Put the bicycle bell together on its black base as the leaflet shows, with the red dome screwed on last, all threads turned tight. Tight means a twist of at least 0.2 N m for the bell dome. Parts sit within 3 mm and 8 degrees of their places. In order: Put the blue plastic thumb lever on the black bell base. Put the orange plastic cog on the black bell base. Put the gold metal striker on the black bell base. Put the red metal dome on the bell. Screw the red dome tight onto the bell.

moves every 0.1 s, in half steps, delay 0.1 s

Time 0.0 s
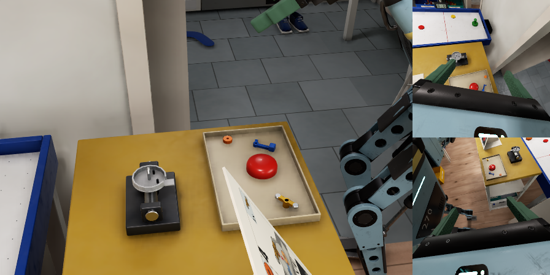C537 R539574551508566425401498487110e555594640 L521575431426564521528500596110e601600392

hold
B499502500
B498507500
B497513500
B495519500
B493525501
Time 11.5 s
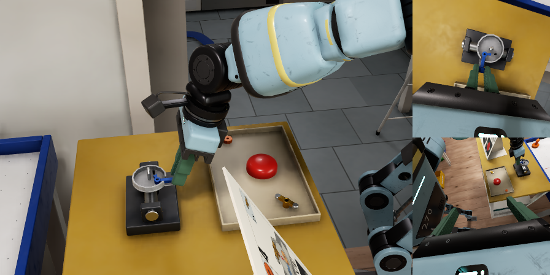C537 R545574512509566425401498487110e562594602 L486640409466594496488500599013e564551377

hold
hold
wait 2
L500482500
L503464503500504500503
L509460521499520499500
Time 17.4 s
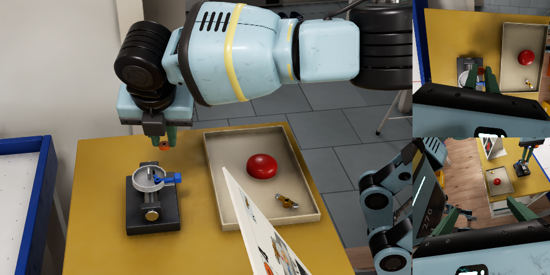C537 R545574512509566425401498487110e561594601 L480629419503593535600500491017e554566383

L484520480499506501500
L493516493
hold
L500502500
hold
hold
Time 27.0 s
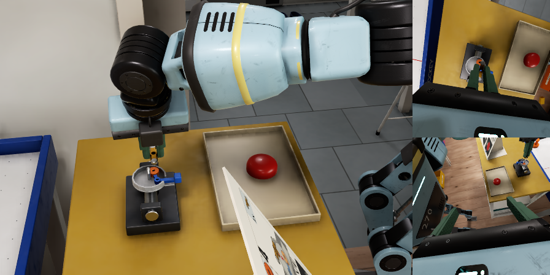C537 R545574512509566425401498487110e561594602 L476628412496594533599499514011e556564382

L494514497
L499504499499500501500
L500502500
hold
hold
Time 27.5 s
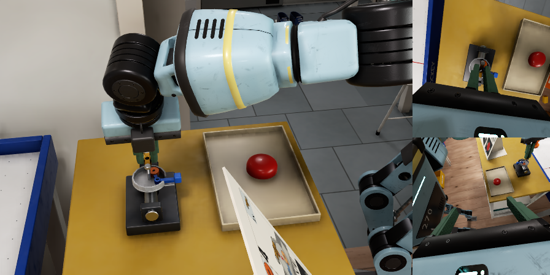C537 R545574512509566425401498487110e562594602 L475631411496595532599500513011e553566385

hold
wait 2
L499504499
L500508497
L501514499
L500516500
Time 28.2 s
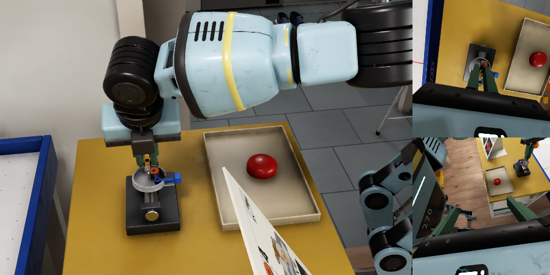C537 R545574512509566425401498487110e562594602 L475632411496595532599500513011e553566385

L500518500
L500520500
L500520500
L500516500e500516497
L500510500e500512497
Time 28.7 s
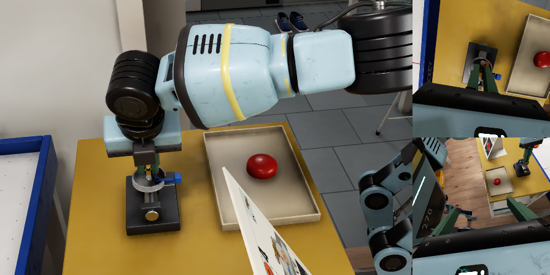C537 R545574512509566425401498487110e562594602 L475637411496595532599500513011e552568385

hold
L500502500
hold
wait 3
L500500500500500500510
hold
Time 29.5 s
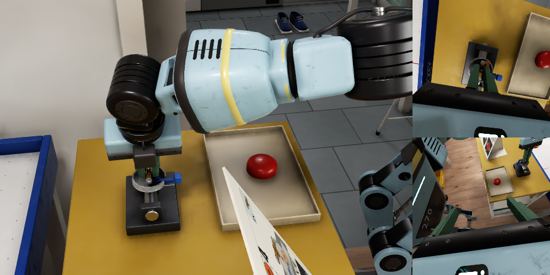C537 R545574512509566425401498487110e562594602 L475638411496595532599500513011e552570384

hold
hold
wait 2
L500480500
L504462502500496500540
L524460511497480494540
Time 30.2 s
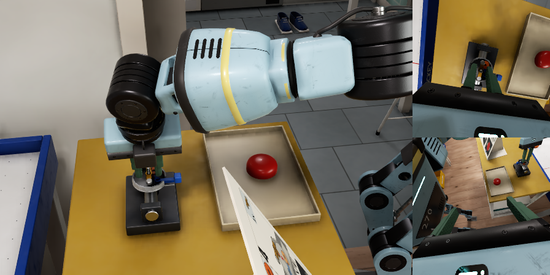C537 R545574512509566425401498487110e562594602 L475637411496595532599500513021e552569384

L546474520492462488540
L561494527489448486529
L570510530491442484500
L571518532491440484500
L570518533491440484500e522480485
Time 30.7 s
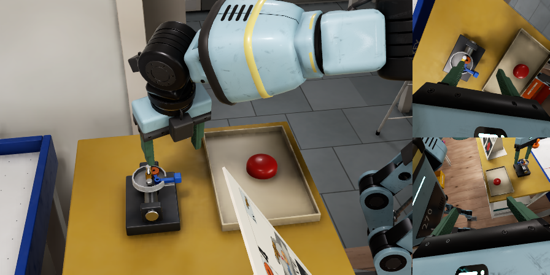C537 R546574512509566425401498487110e562594602 L487632416495597524588493547073e561559377

L571520532489440486500
L571520532489440486500
L571520532489438488500
L571520532489438491500
L568520532489440491500
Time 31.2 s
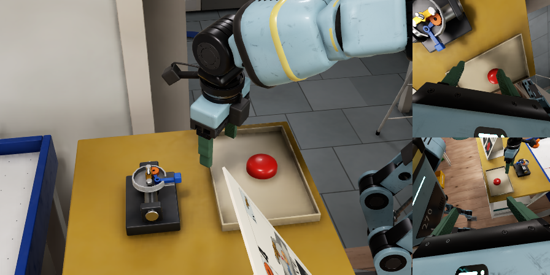C537 R545574512509566425401498487110e562594602 L506637425496599512548491587073e565552375

L567520530489442491500
L561526527490446493500
L552530523492454494500e485488522
L532530514494470497500e484500518
L514528506496486498500e486506511
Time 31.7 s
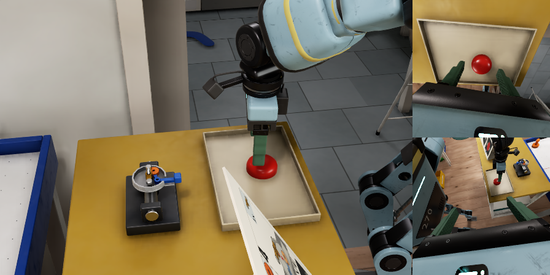C537 R545574512509566425401498487110e562594602 L523644433499600502499498600073e564545381

L504518502e490506507
hold
L500502500
hold
hold
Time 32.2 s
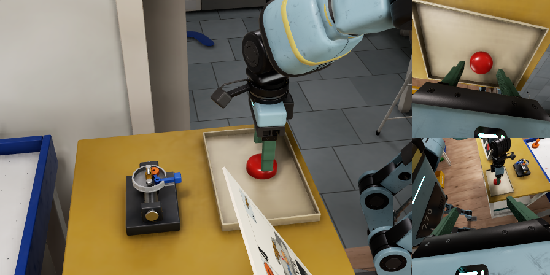C537 R545574512509566425401498487110e562594602 L525648433500600500493500600073e561546383

hold
hold
L499514499
L497530500501498499500
L499536501e487528498
L500528500e493532490
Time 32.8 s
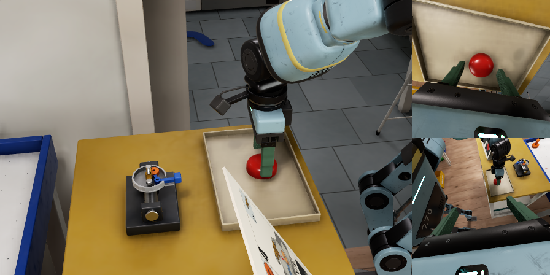C537 R545574512509566425401498487110e562594602 L525652433501600500492500600073e560548383

L501516499e497522491
Le500510494
hold
L500500500500500500460
L499500499500500500460
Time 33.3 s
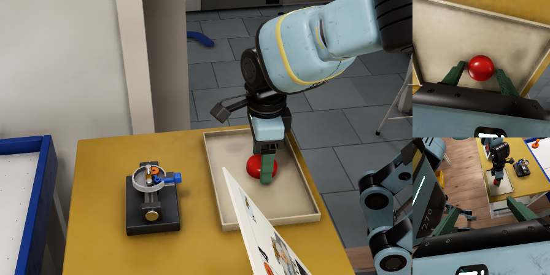C537 R545574512509566425401498487110e562594602 L525655433501600500492500600071e559553382

L499500499500500500460
L500500500500500500490
L500500500500500500490
L500500500500500500490
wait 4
L499480501
L494460503501494501500
L477452505500476500500
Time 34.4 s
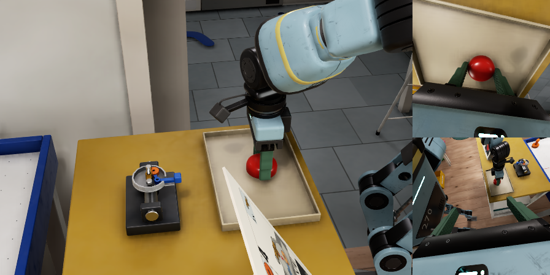C537 R545574512509566425401498487110e562594602 L525653433501600500492500600057e560552382

L456458509500456500500
L442464511500442500500
L437472512500436500500e480506522
L439478511499436499500e478516518
L439482508500438500500e477524516
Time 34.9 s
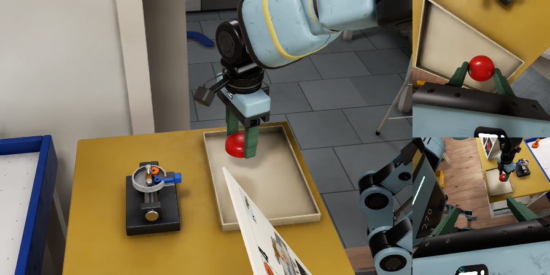C537 R545574512509566425401498487110e562594602 L513643436500600501453499588057e558548385

L439482505499438501500e478520518
L442482500499436501500e481520515
L446480493500436500500e484514515
L451484486500436500500e485504519
L451482480500436500500e491502514
